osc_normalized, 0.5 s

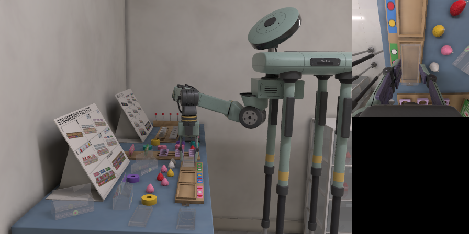R 523 254 56, -1 0 -100, 100 1 -1, 43. Base. Camera 494 1600 447, 6 -98 -16, -100 -6 1

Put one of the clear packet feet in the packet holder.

[-0.007, 0.001, -0.061, 0.000, 0.000, -0.014, 0.34, 0.000, 0.000, 0.000]
